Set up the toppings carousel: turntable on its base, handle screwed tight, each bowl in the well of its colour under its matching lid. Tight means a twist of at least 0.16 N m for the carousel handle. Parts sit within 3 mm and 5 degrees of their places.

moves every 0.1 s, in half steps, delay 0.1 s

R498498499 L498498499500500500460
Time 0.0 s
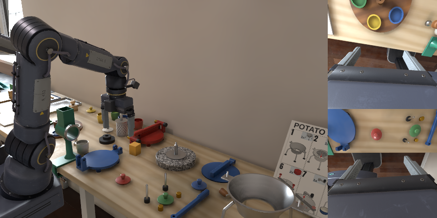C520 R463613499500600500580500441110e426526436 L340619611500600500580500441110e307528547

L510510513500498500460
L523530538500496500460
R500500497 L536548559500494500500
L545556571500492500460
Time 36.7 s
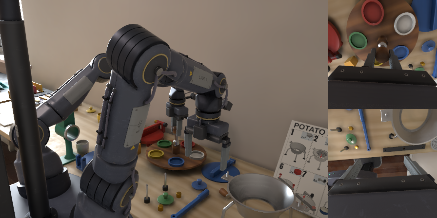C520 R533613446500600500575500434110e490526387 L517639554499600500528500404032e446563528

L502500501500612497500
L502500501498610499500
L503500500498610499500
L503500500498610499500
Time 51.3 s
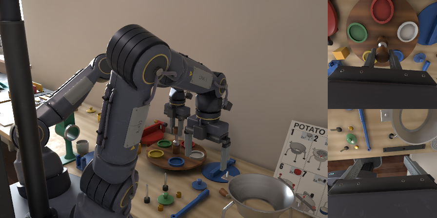C520 R533613446500600500575500434110e490526387 L517640554499600500557500418032e447562526

L503500503500608497500
L503500503500608497500
L503500503498606496500
L504500501498608496500
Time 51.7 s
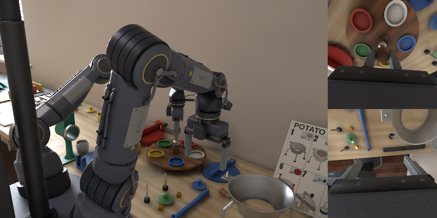C520 R533613446500600500575500434110e490526387 L517640554499600500481500402032e445564529

L503500500500610497500
L503500500498610499500e492516519
L503500500498608499500
L501500498498608499500
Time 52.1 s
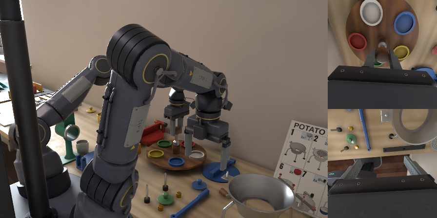C520 R533613446500600500575500434110e490526387 L517640555500600500416500446032e444566532

L501500498498608499500
L501500498498610499500
L500500497498606499500
L500500497500606500500
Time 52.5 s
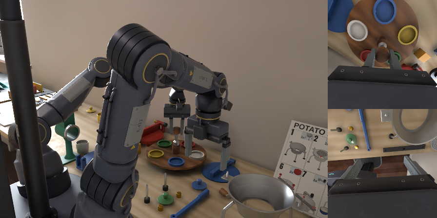C520 R533613446500600500575500434110e490526387 L517640555500600500403500524032e442568535

L500500497500606500500
L498500499500602500510
L498500499500566500509
hold
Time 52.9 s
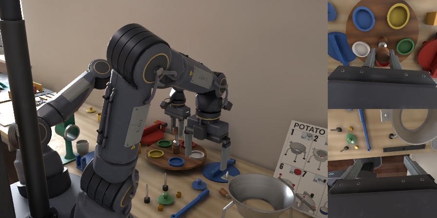C520 R533613446500600500575500434110e490526387 L518640555500600500438500579032e442570536

hold
L498500499500500500500
L498498499
hold
hold
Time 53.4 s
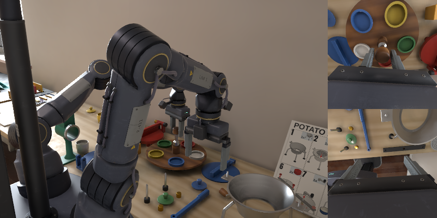C520 R533613446500600500575500434110e490526387 L518640555500600500439500580041e442570536

L497498497500454500500e500502500
L496498499500408500500
L497498500500388500500
L498498499500390500500
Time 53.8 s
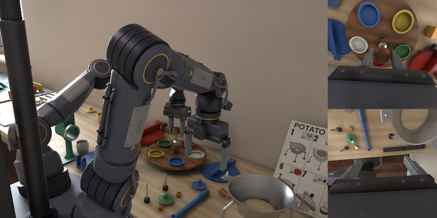C520 R533613446500600500575500434110e490526387 L517640555500600500407500538041e442569535

L498498499500386500500
L498498499500388500500
L497498500500390500500
L497498500500390500500
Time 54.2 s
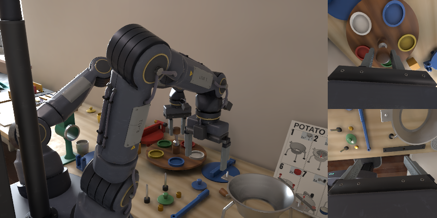C520 R533613446500600500575500434110e490526387 L517640555500600500410500456041e444566532

L498498499500388500500
L498498499500390500500
L498498499500388500500e505496491
L496498499500388500500
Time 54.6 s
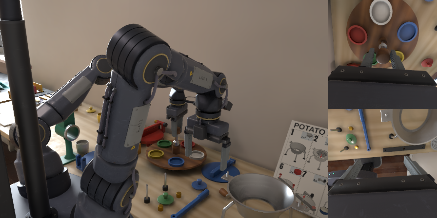C520 R533613446500600500575500434110e490526387 L518640555500600500462500408041e445564530

L496498499500388500500
L498498499500388500500
L498498499500388500500
L498498499500390500500
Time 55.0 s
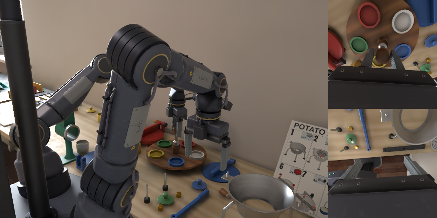C520 R533613446500600500575500434110e490526387 L517640554500600500552500414041e447562527

L498498499500388500500
L498500499500388500500
L497500500500386500500
L497498500500388500500
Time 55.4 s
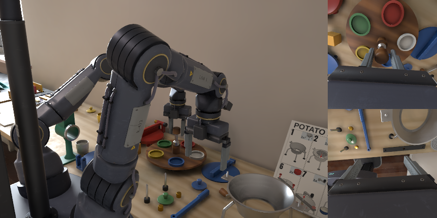C520 R533613446500600500575500434110e490526387 L518640554500600500598500482041e449561523

L497498500500390500500
L497498497500388500500
L497498497500388500500
L498498499500388500500
